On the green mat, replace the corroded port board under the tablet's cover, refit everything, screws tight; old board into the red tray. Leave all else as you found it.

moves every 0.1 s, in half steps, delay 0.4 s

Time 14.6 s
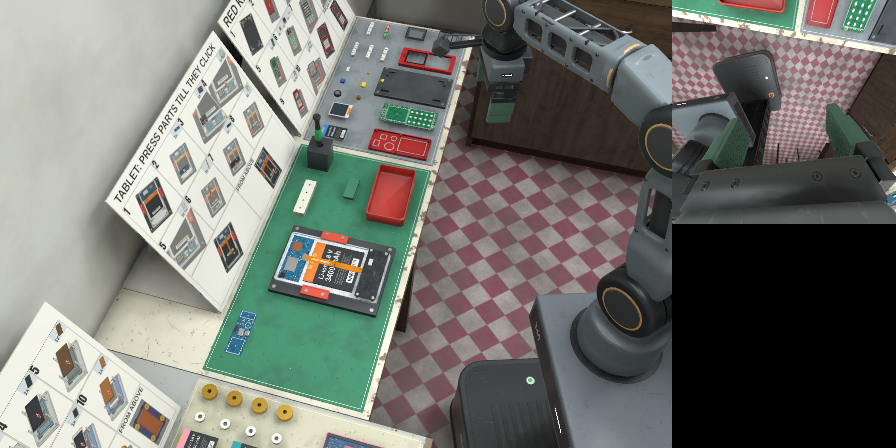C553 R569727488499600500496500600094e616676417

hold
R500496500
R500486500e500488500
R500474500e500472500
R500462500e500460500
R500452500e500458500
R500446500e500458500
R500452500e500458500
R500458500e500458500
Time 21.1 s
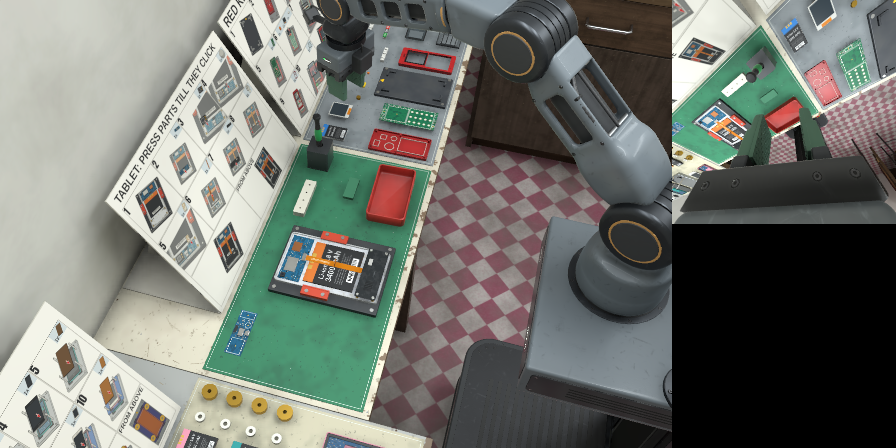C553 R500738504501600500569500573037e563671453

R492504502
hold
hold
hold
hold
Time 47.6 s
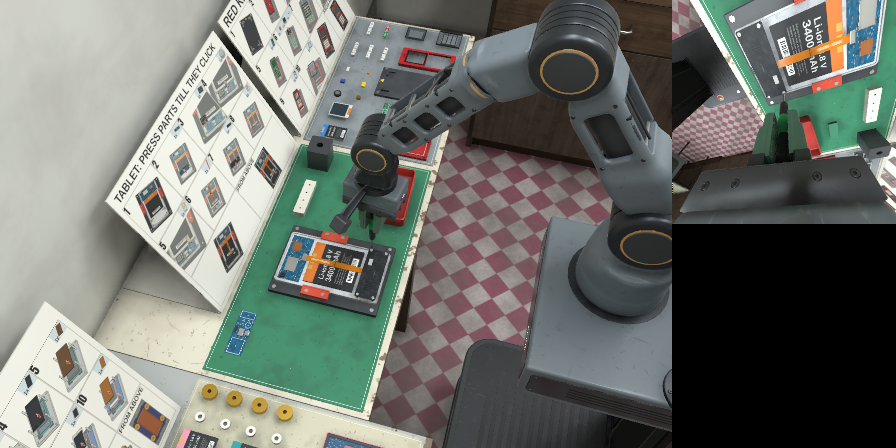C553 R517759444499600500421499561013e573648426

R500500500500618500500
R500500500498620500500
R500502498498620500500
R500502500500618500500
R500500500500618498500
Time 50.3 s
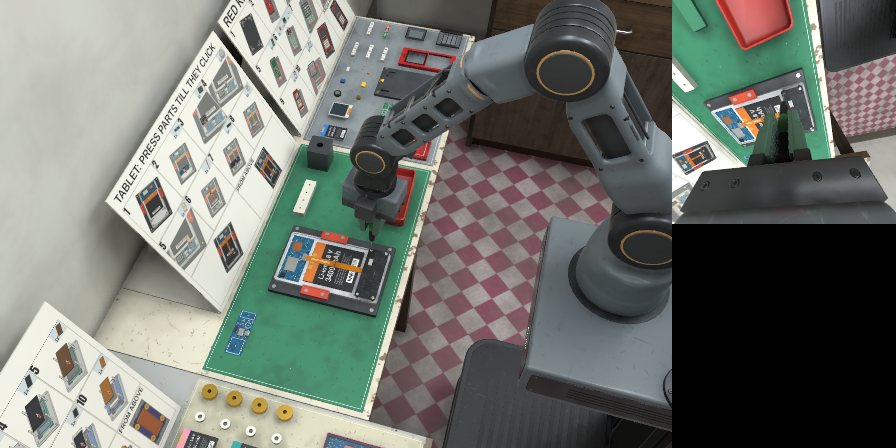C553 R516760444499600499598501478013e572648426

R500504500500380502500
R500504500500380500500
R500504500502380500500
R500504500502380501500
R500504500500380500500
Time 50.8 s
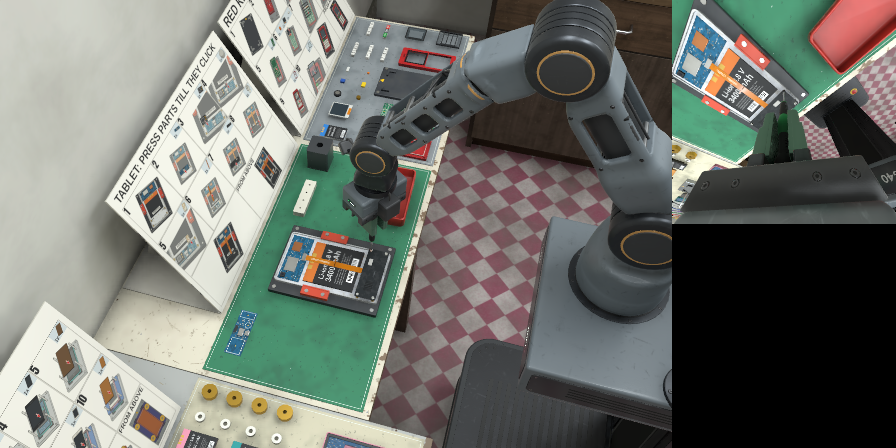C553 R517760444499600499565501576013e572648426

R500504500500380500500
R500504500500380500500
R500504500500382500500
R500504500500380500500
R500504500500380500500
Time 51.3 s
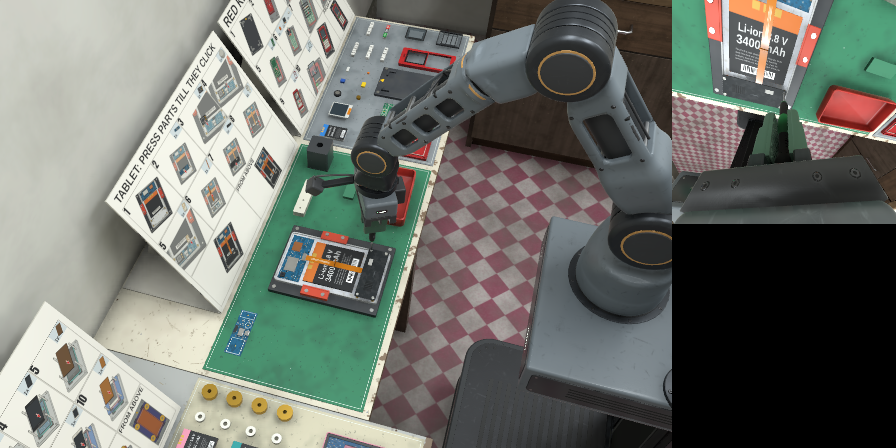C553 R517760444499600499462500593013e572648426

R500504500500380500500
R500504500500380500500
R500504500500380500500
R500504498500388500500
R500498498500428500500
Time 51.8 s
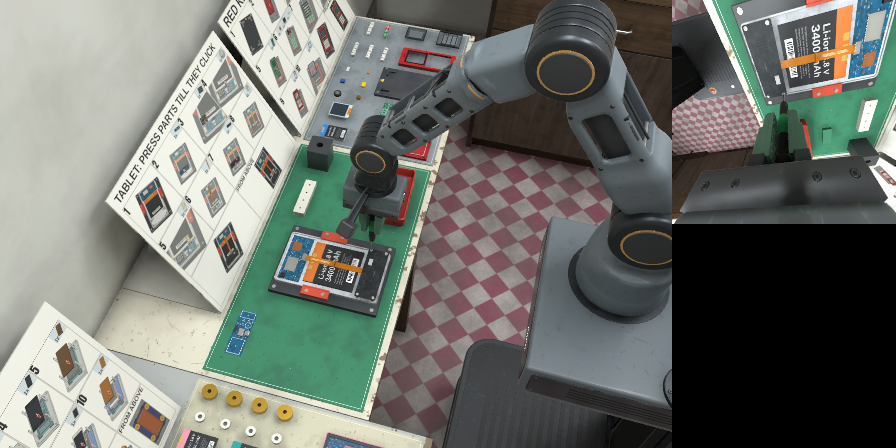C553 R517760445499600499401499510013e572648426

R502492500500480500500
R502490500500544500500
R500494500500592500500
R500500500500614500500
R500500500498616500500
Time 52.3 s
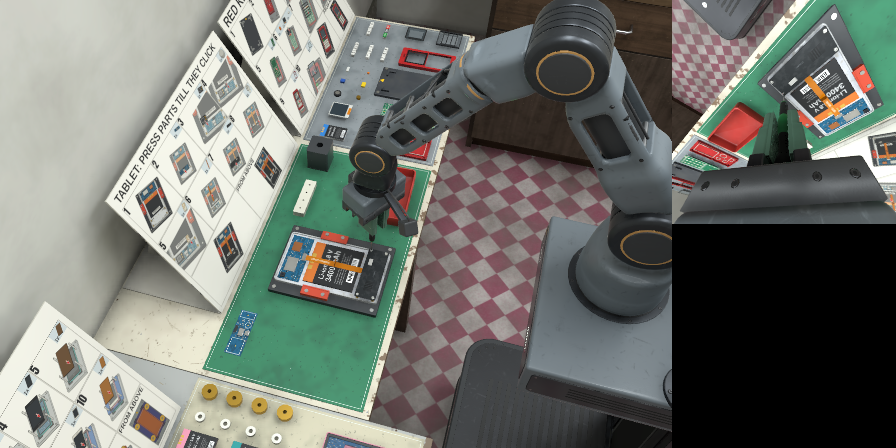C553 R516760444500600500427499432013e573648426

R500500500498618500500
R500500500500618500500
R500500500500618498500
R500500500500618498500
R500500500500618500500
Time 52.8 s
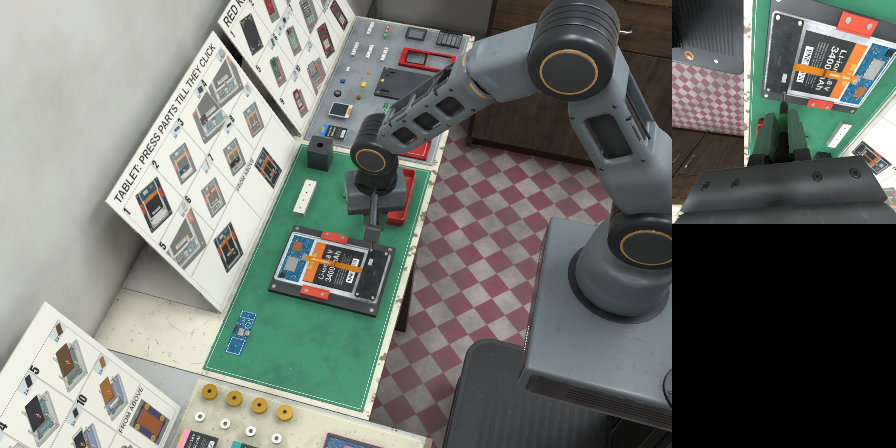C553 R517759444499600499401499512013e573648426

R500500500500618500500
R500500500498618500500
R500502500498620500500
R500502500500620500500
R500500498500618498500
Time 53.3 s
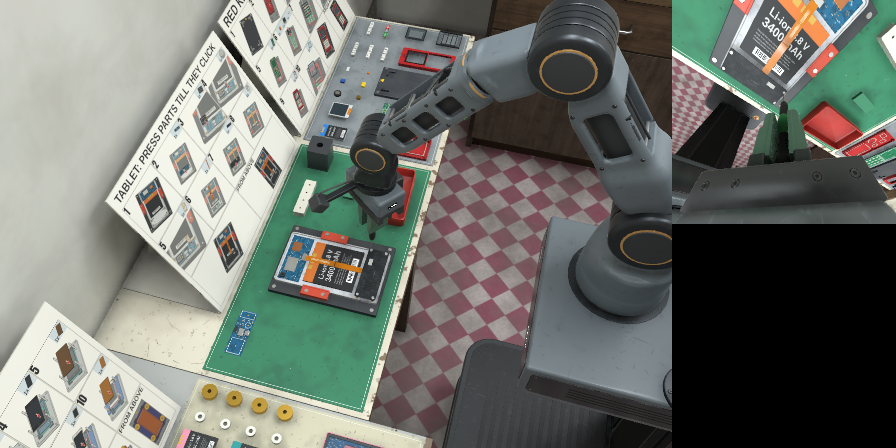C553 R517759444499600500464500593013e573648426

R500500498498618500500
R500500500498618500500
R500500502500620500500
R500500500500618498500
R500500500500618500500
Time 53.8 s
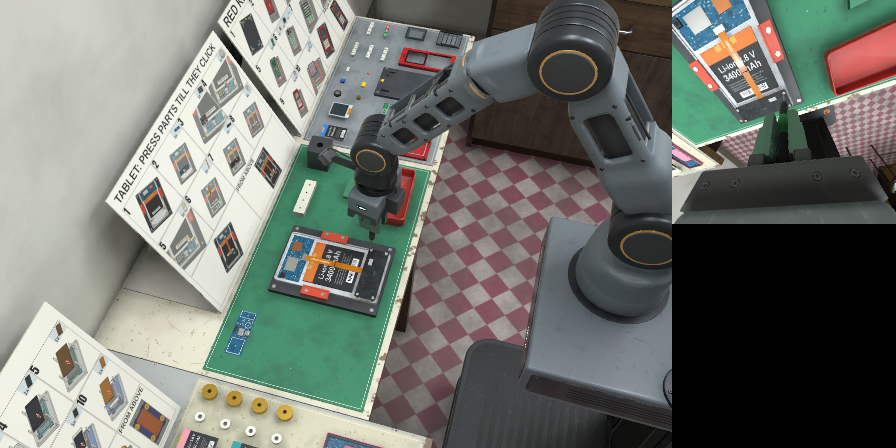C553 R517759444499600499566501575013e573648426

R500500500500618500500
R500500500498620500500
R498500500498612500500
R500500500500570500500
R500500500500526500500
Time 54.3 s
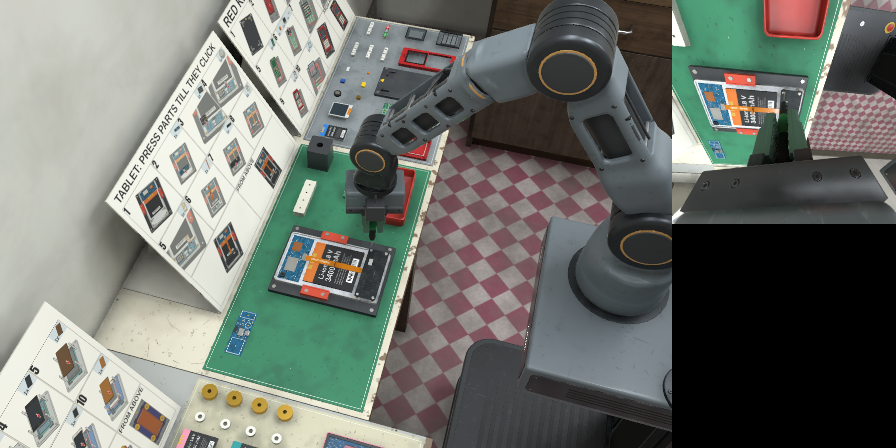C553 R517759444499600500597501477013e573648426

hold
hold
R500506500
R500510500500492500500
R500508500502454500500
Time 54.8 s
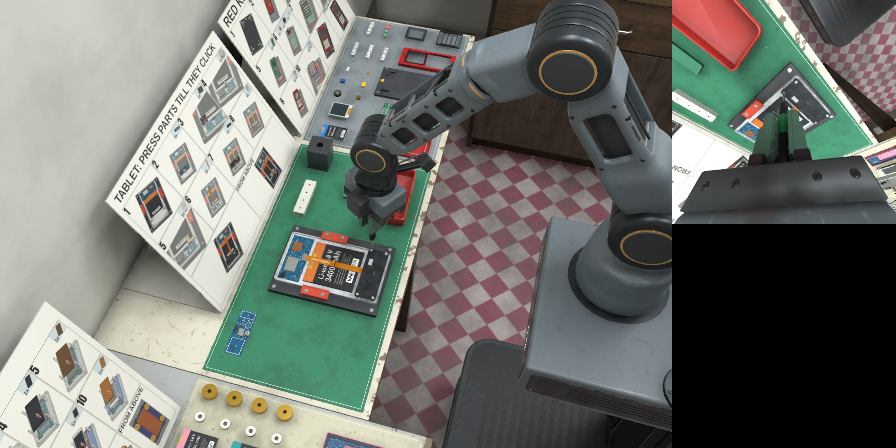C553 R516759444499600499564500423013e573648426

R500506500502412500500
R500506500500390500500
R500506502500386500500
R500506500500386500500
R500506500502384500500
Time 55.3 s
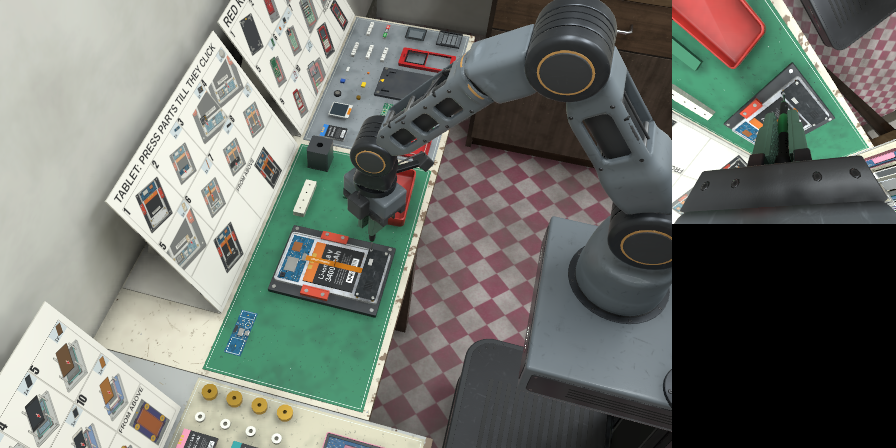C553 R516760444499600500579501439013e572648426

R500506500502384501500
R500506502500384502500
R500506502500386500500
R500506500502386500500
R500506500502384500500
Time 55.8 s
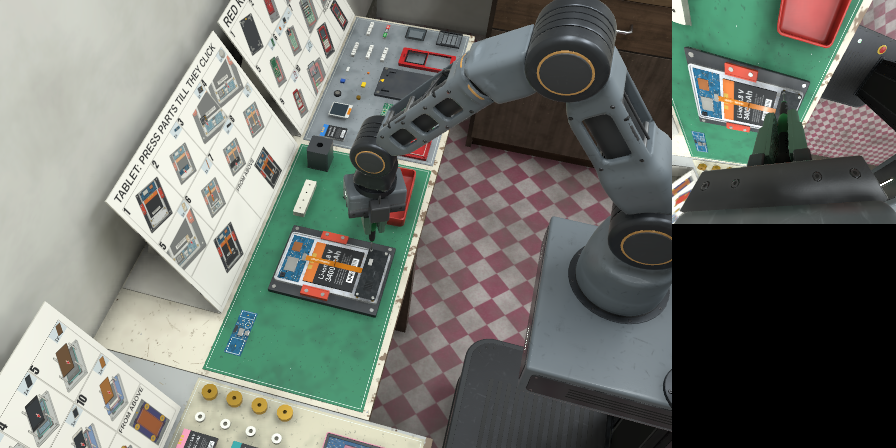C553 R517760444499600500593501537013e572648426

R500506500500384500500
R500506502500386500500
R500506500500386500500
R500506500502384500500
R500506500502384500500
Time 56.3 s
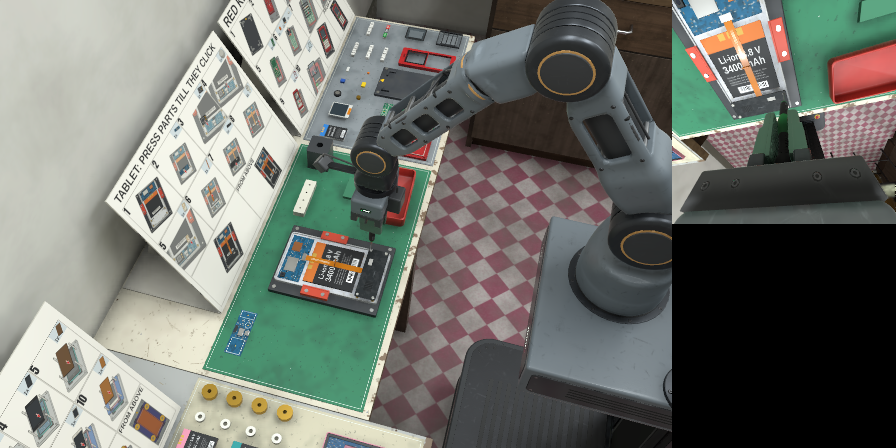C553 R517760444499600500515501599013e572648426

R500506500500384502500
R500506500500386500500
R500506500500386500500
R500506500500392500500
R500506500500432500500
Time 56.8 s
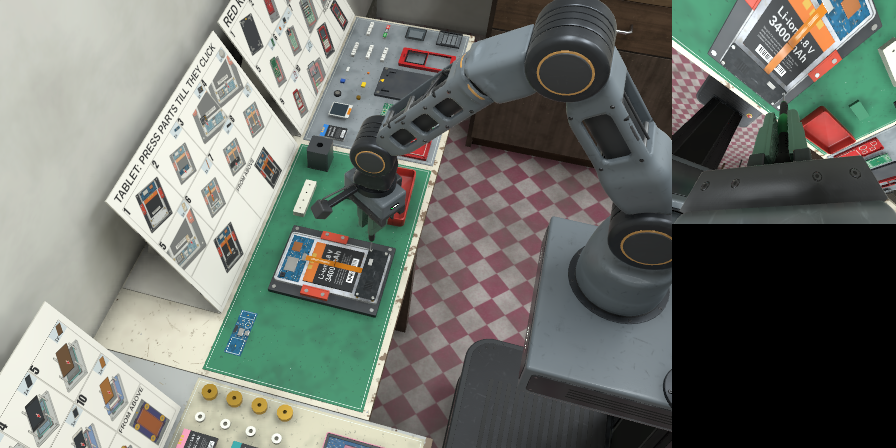C553 R517760444499600500422500562013e572648426

R500506500500472500500
hold
hold
R502498500500496500500
R502492500500500500500
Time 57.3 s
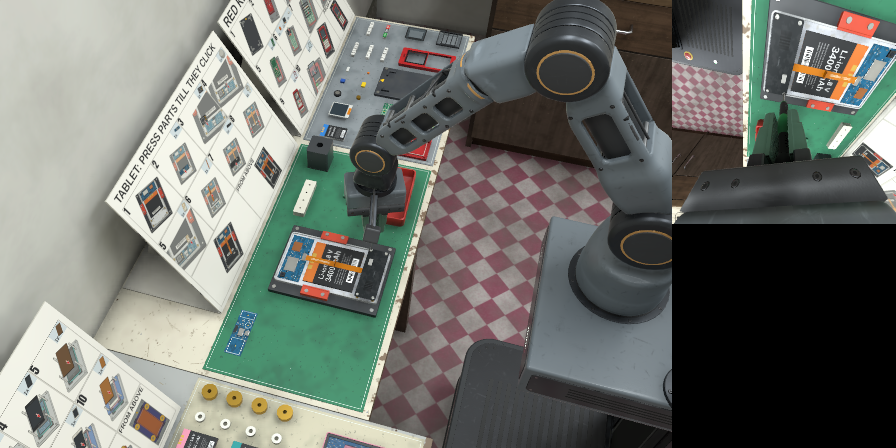C553 R516760444499600499401499486013e572648426

R502488500500534500500
R506488499500574500500
R508492498500600500500
R508494498500612500500
R508498498500616498500
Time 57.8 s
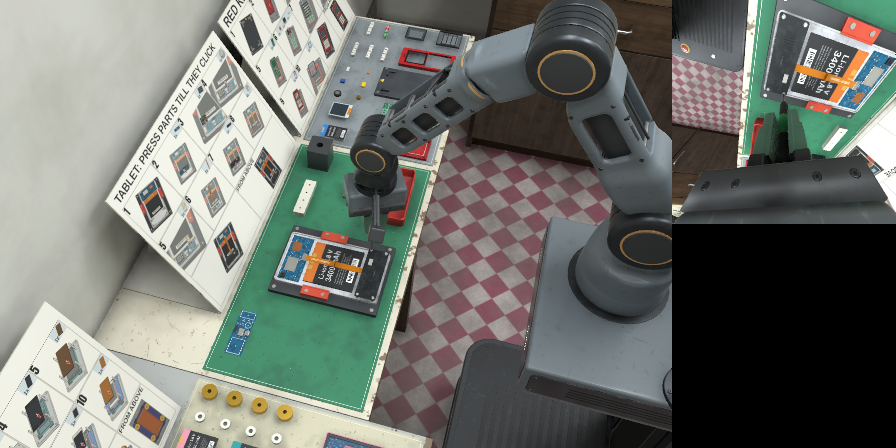C553 R517759444499600499401499487013e573648426

R507498496498618499500
R507498496498618500500
R508498498500618500500
R510498498500616500500
R508498498500616498500
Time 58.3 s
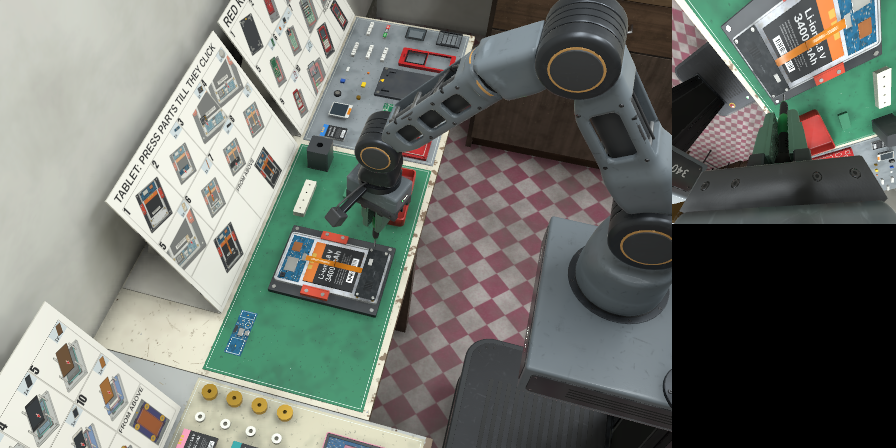C553 R519757444500600499432500573013e575646425

R508498498498618500500
R508498498498618500500
R510498498500618500500
R508498498500618498500
R508498498500618500500
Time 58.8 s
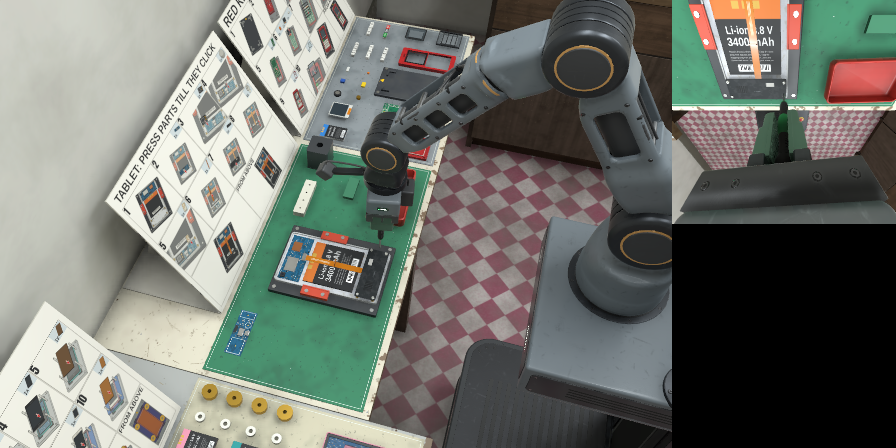C553 R521757443499600499532501595013e577645425

R508500498498618500500
R506502499498618500500
R502504500500616500500
R500506500500604498500
R500506500500590500500
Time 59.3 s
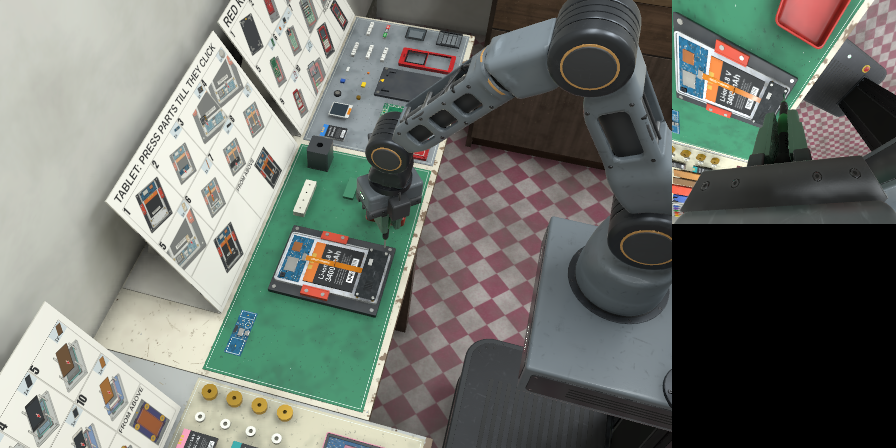C553 R523756443499600500599501516013e578644424

R500504500500562500500
R500502500500536500500
R500500500500516500500
R500500500
hold
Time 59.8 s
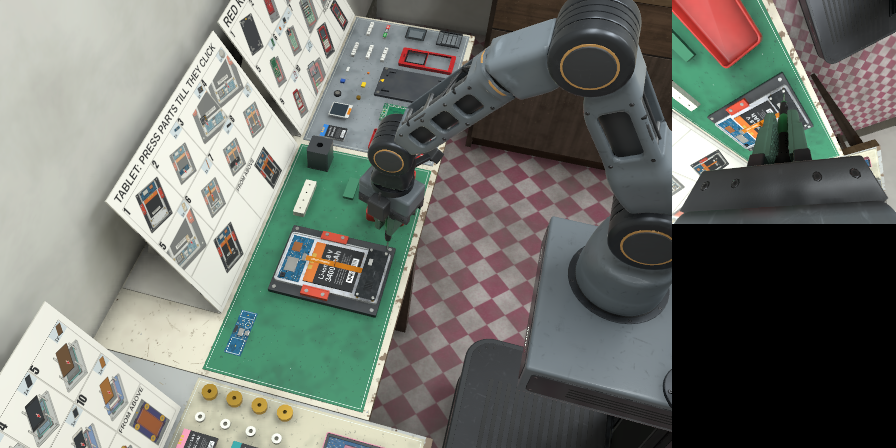C553 R523757442499600500572500430013e578645424

hold
hold
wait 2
R500506500
R500512500
R500512498
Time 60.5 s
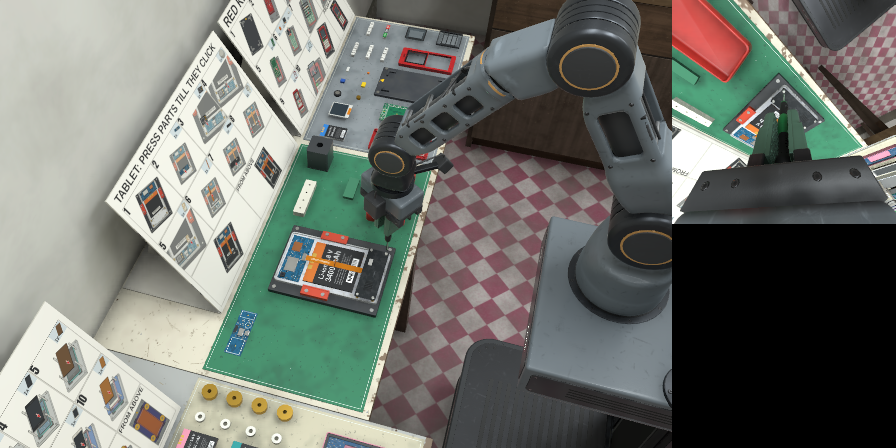C553 R523758442499600500564500423013e578645424

R498508499
R500508500
R500508502500494500500
R500506500500458500500
R500506500500426500500
R500506500500442500500
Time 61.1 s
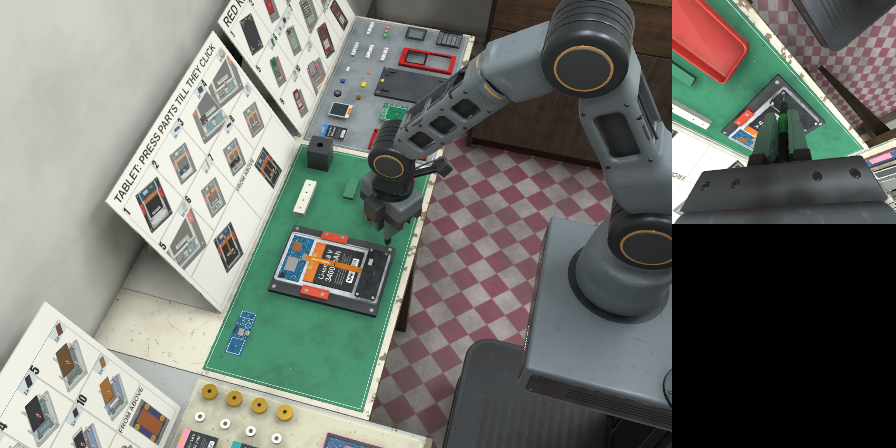C553 R523760442499600500564500423013e576646425

R500506500500476500500
hold
hold
R500506500500452500500
R500506500500402500500
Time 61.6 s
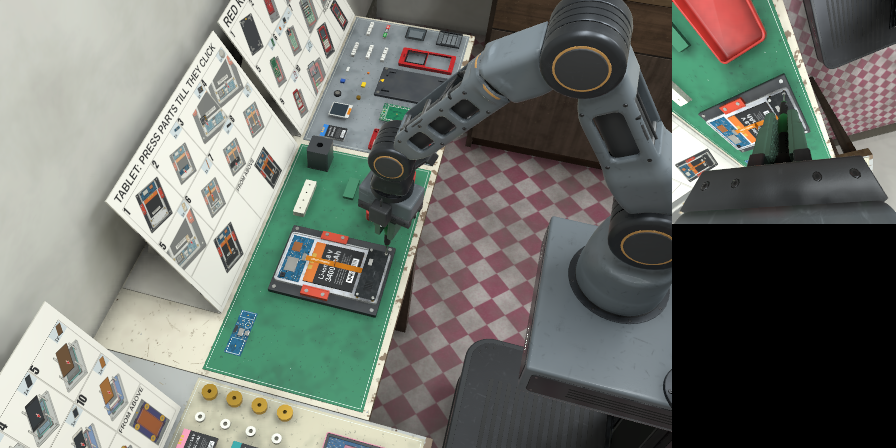C553 R523760442499600500588501452013e576646425

R500506500500382500500
R500506500500380500500
R500506500500380500500
R500506500500378502500
R500506500500378502500
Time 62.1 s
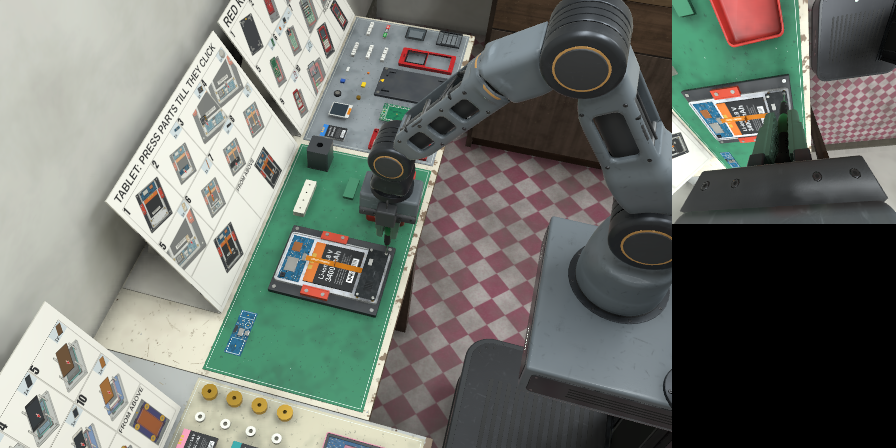C553 R523760442499600499600501496013e576646425

R500506500500378500500
R500506500502378500500
R500506500500378502500
R500506500500380502500
R500506500500380500500
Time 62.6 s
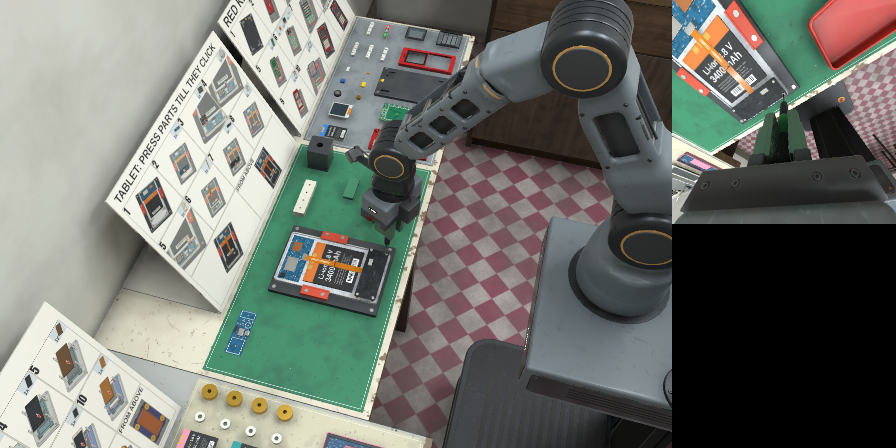C553 R523760442499600499550501587013e576646425

R500506498502378500500
R500506498500378500500
R500506500500378500500
R500506500500380500500
R500506500500380500500
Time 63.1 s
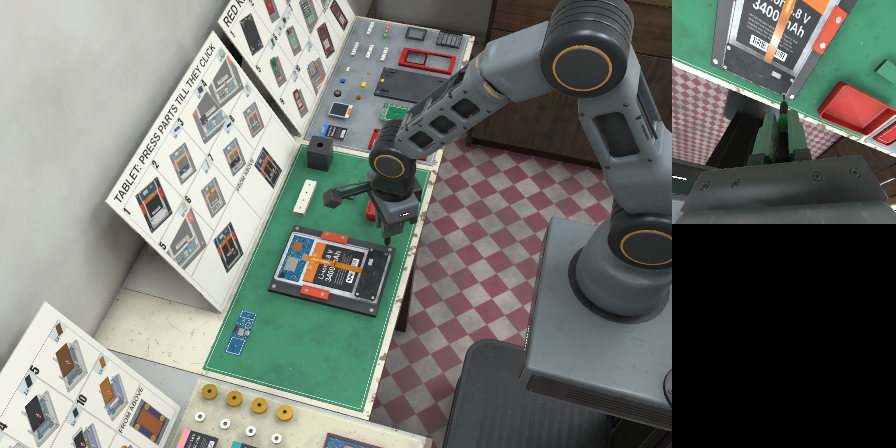C553 R523760443499600499445500584013e576646425

R500506498500378500500
R500506498500378500500
R500504498500386502500
R500498500500428500500
R500492500500480500500
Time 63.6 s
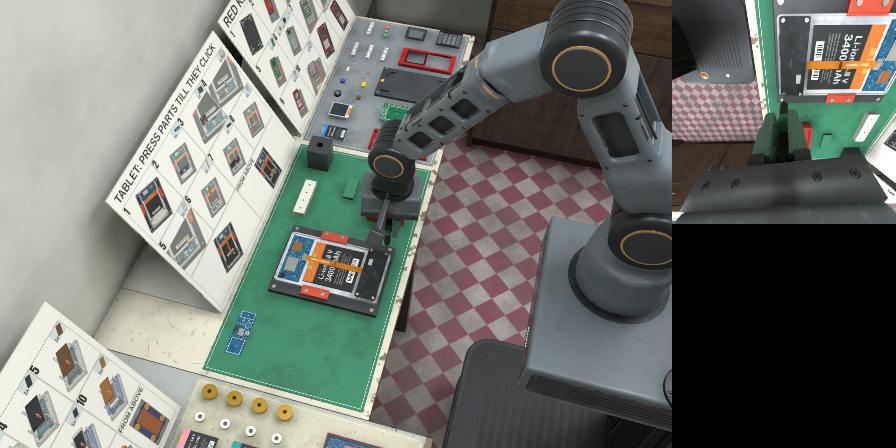C553 R523760443499600499401499489013e576646425

R502492500498542500500
R502496500498592500500
R500498500500614500500
R498498500500616498500
R500500500500618498500
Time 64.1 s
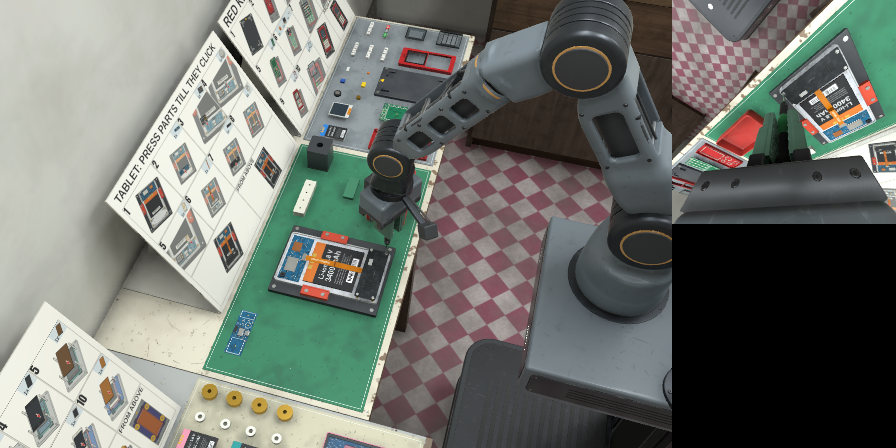C553 R523759442499600500424499435013e577645425

R500502502500618500500
R502502500500618500500
R502500500498618500500
R500500498498620500500
R498500499500618500500
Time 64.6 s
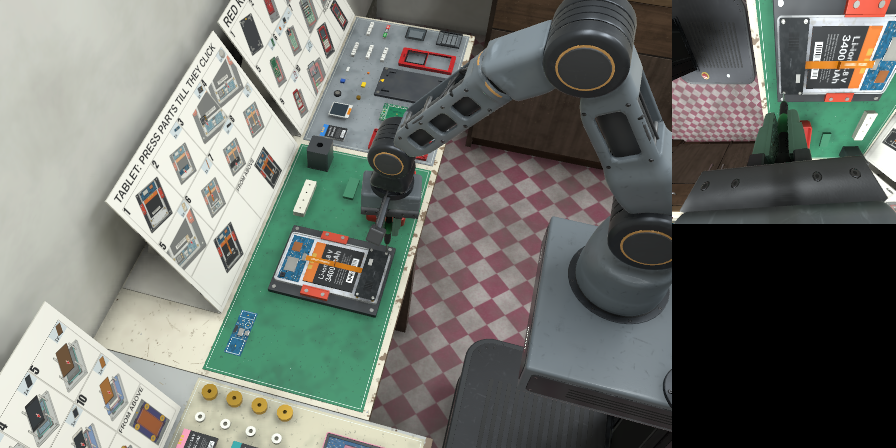C553 R523759443499600499406500533013e577645425

R500500498500618498500
R500500500498618499500
R500500502498618500500
R500500500500620500500
R500500500500620500500
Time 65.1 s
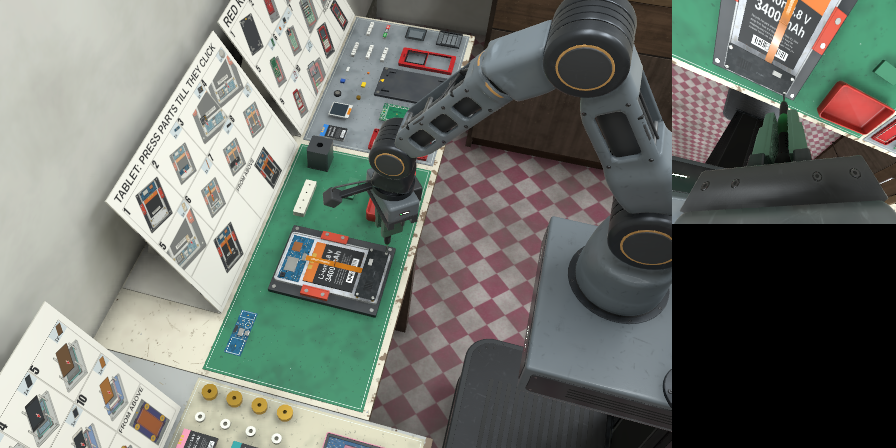C553 R523759442499600500485500599013e577645425

R500502500500618500500
R500502500498618500500
R500500498498618500500
R500500500500618498500
R500500500500618498500
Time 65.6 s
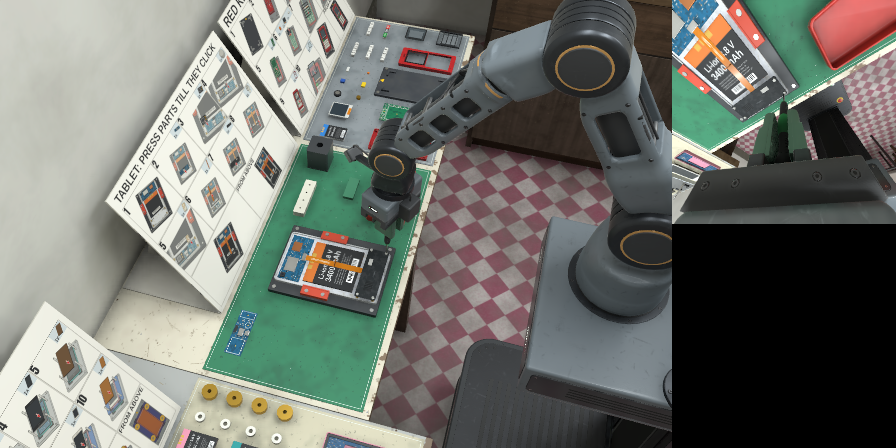C553 R523759442499600500581501559013e577645425

R498500500500618500500
R500500500500612500500
R500500500500570500500
R500500500500526500500
hold
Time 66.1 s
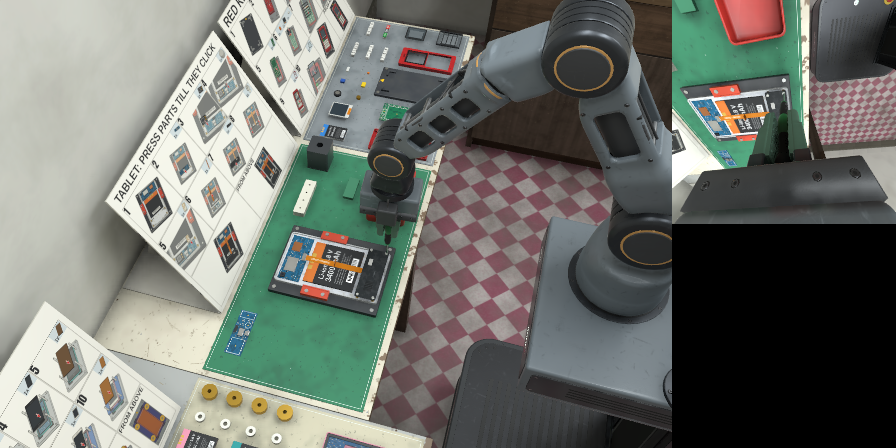C553 R523759442500600499590500457013e576645425

hold
R500506500500500500500
R500510502500494500500
R500508502500454500500
R500506500500408500500
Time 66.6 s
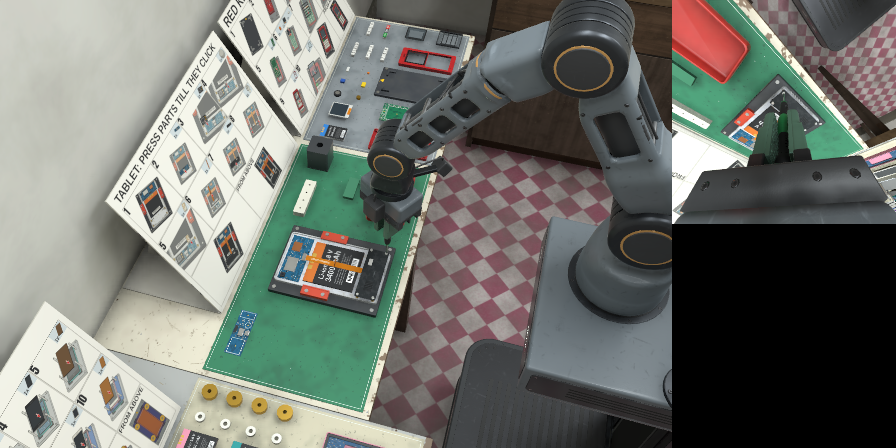C553 R523759442499600500564500423013e576645425

R500506500500384500500
R500506500500380500500
R500506500500380502500
R500506500500380502500
R500506500502380500500
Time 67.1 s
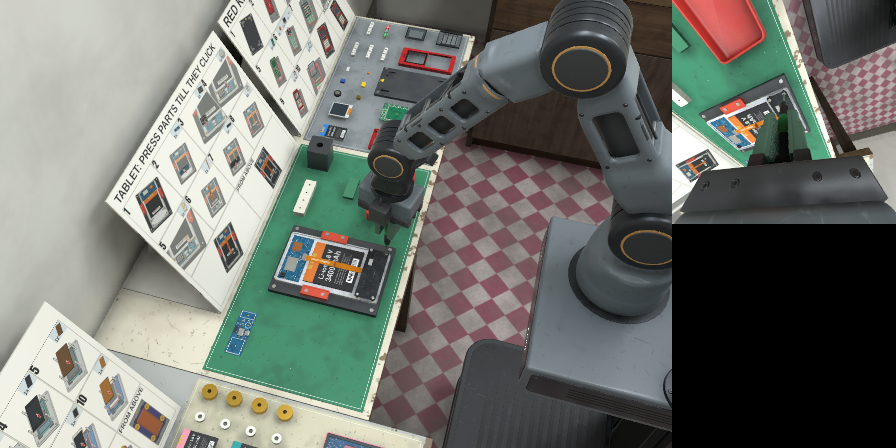C553 R523760442499600499595500468013e576646425

R500506500502380500500
R500506500500380502500
R500506500500380502500
R500506500500380500500
R498506500502380500500
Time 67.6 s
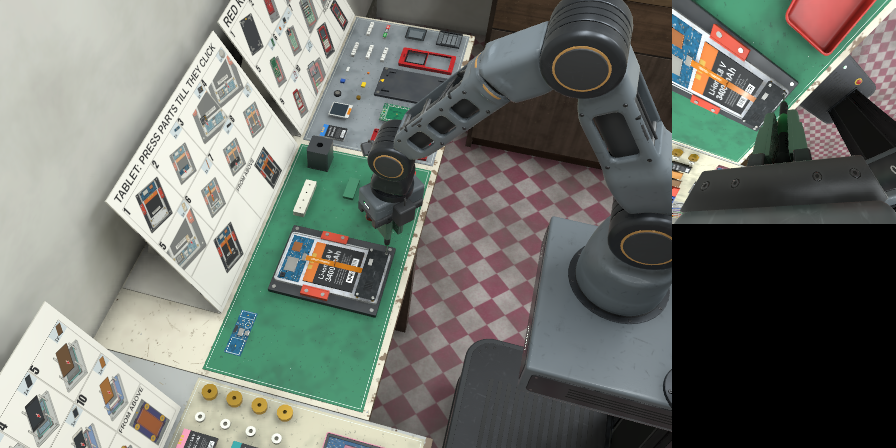C553 R523760442500600500573501568013e576646425

R500506500500380500500
R500506500500378502500
R500506500500380502500
R500506500500380500500
R498506500502380500500
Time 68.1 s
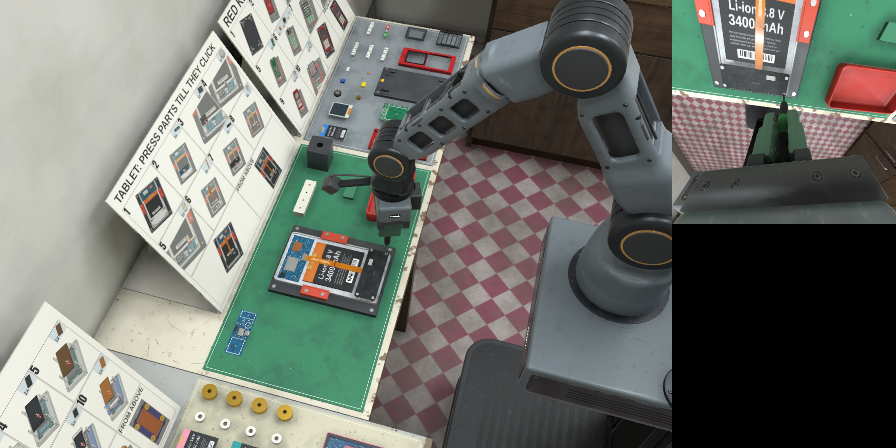C553 R523760442499600499473500596013e576646425

R500506498500380500500
R500506498500380502500
R500506500500380500500
R500506500500380500500
R500504500500388500500
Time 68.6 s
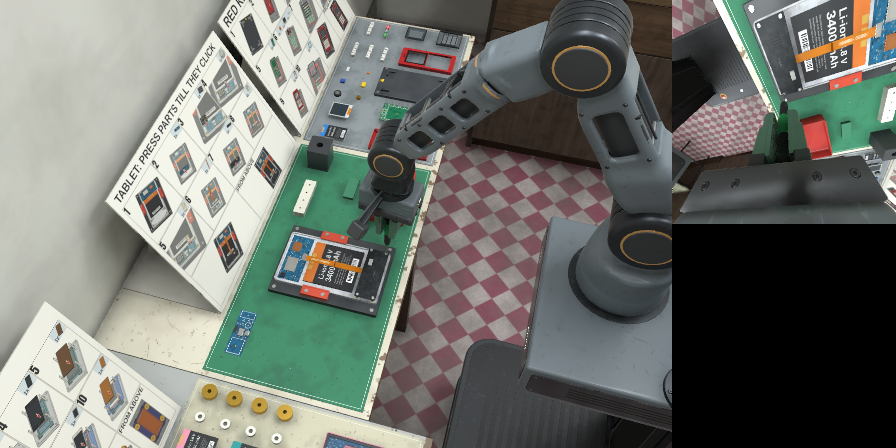C553 R523760443499600500402500521013e576646425

R500498500500428500500
R500494498500478500500
R500492500500542500500
R502494500500592500500
R500498500500614500500
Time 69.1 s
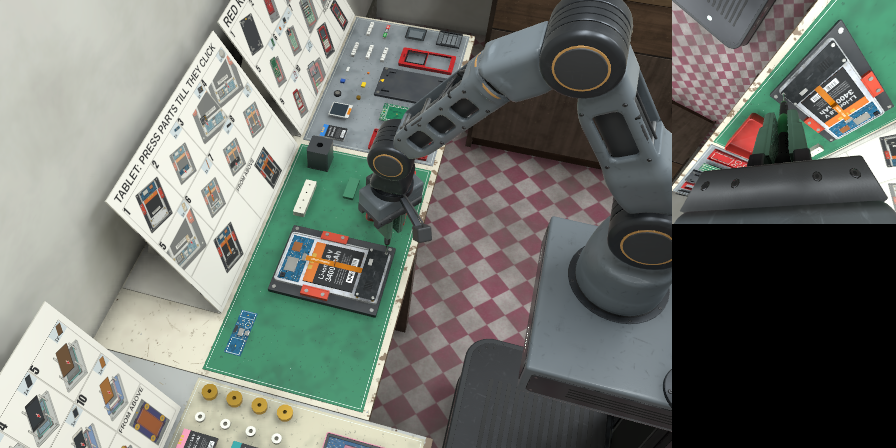C553 R523760443499600499426499433013e576646425

R500500500500618500500
R500500502500618500500
R500500500498618500500
R500500498498618500500
R500500500498618499500
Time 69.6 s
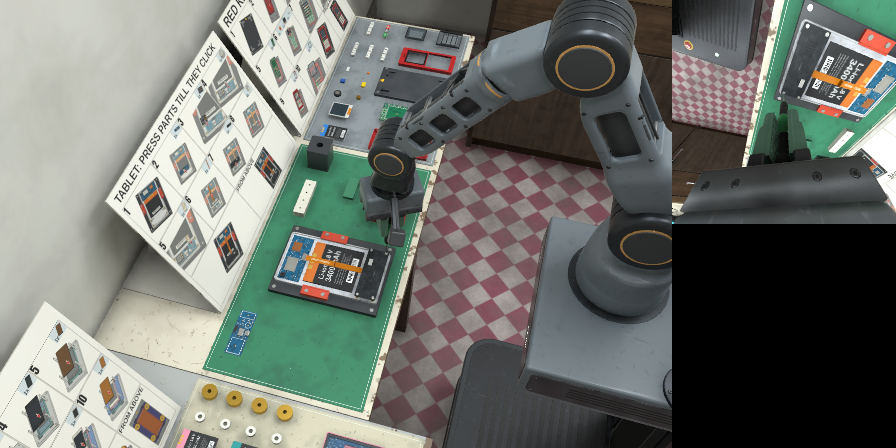C553 R523759442499600500400499501013e577645425

R500500500500618498500
R500502500500618500500
R501502498500618500500
R500500500498620500500
R500500500498620500500
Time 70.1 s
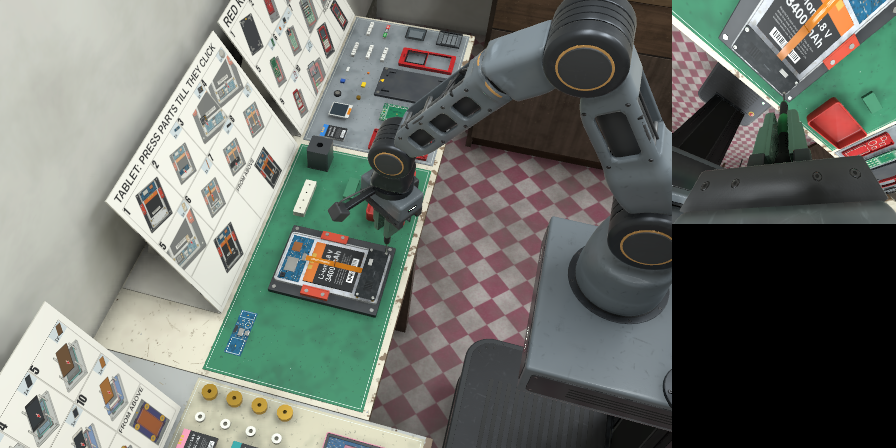C553 R523759442499600499454500589013e577645425

R500500500500618500500
R500500500500618498500
R500500500498618499500
R500500500498618500500
R500500500500618500500
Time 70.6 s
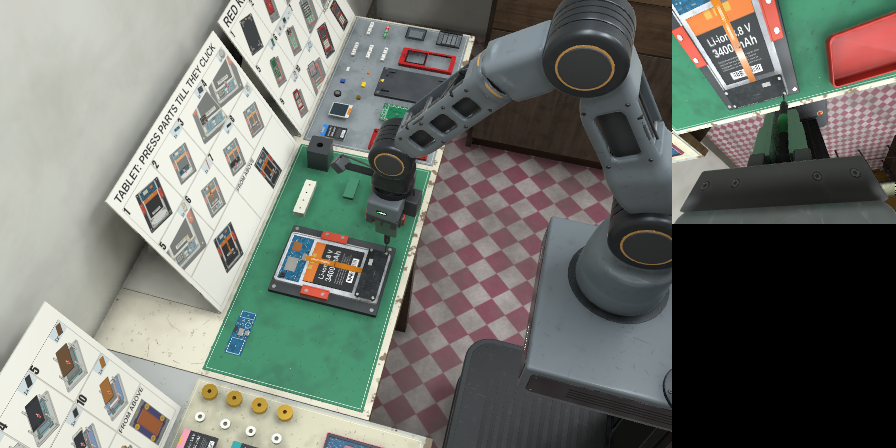C553 R523759442499600500557501582013e577645425

R500500500500620500500
R498502500500620500500
R500502500500618500500
R500500500500610500500
R500500500498570500500
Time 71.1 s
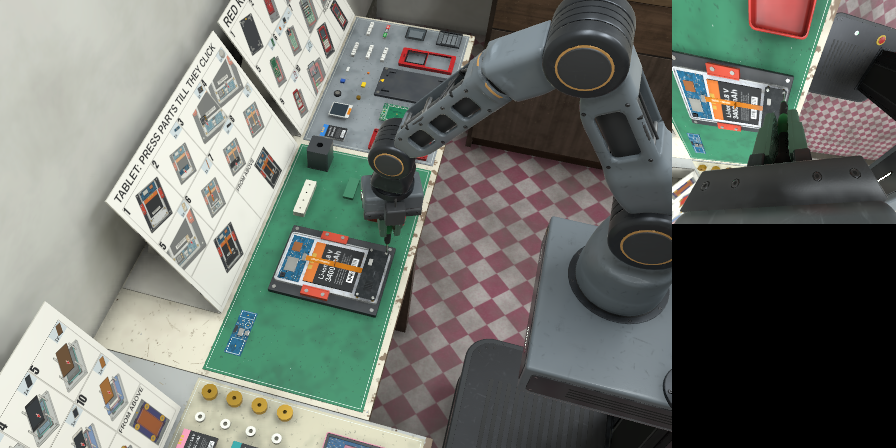C553 R523759442499600499599501487013e577645425

R500500500498526500500
R500500500500504500500
hold
hold
R500504500
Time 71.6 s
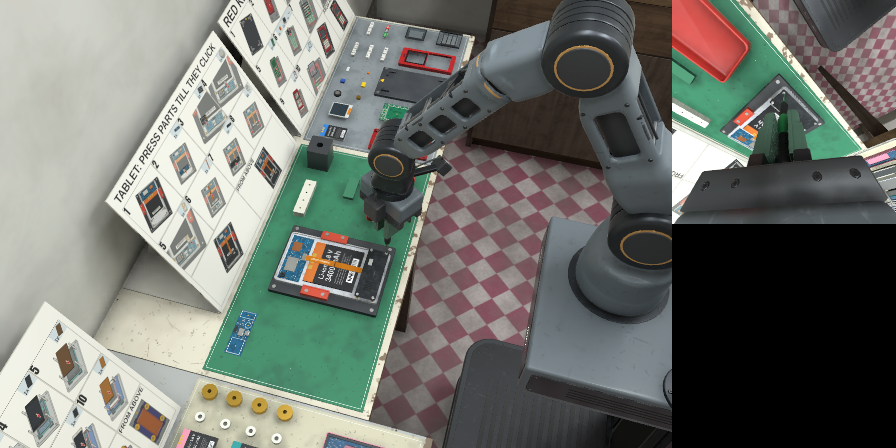C553 R523760442499600499564500423013e576645425

R500510500500492500500
R500508500500452500500
R500506500500410500500
R500506500500386500500
R500506500500380500500
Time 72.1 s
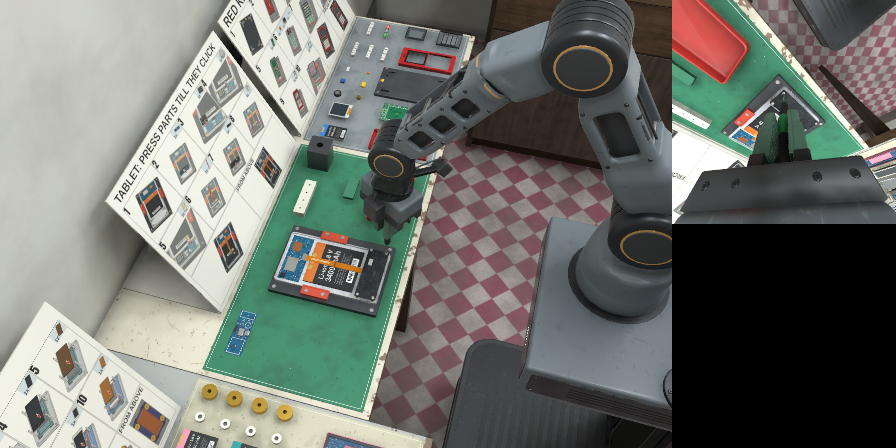C553 R523760442499600500566500425013e576646425

R500506500500380500500
R500506500500380500500
R500506500500380502500
R500506500500380502500
R500506500502380501500
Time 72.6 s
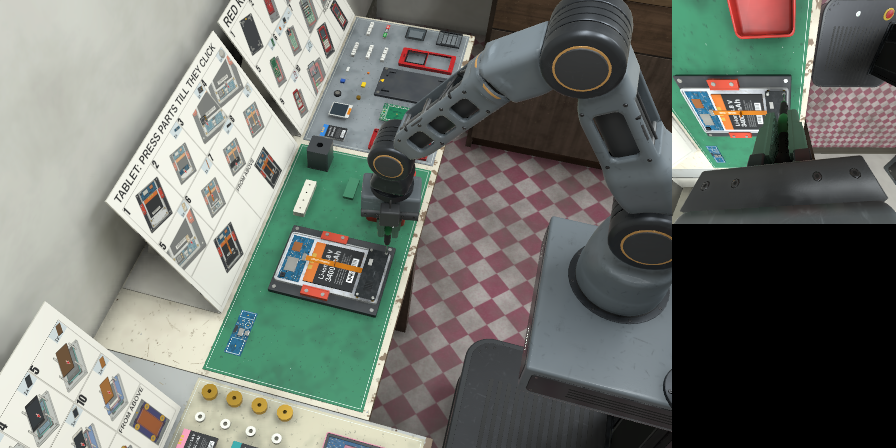C553 R523760442499600499599501510013e576646425

R500506500502380500500
R500506500500380500500
R500506500500380500500
R500506500500380500500
R500506500500380500500
